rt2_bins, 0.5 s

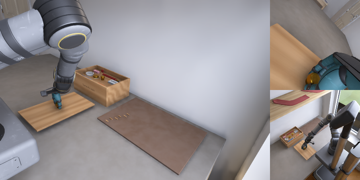R 367 190 31, 0 0 -100, 20 98 0, 12, tips 12 25 105, 18 52 106, 4 48 104. Base. Camera 80 -463 472, 70 55 -46, 65 -76 9

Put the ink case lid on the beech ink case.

0 139 129 203 128 128 128 255 128 128 128 128 128 128 128 128 128 128 128 128
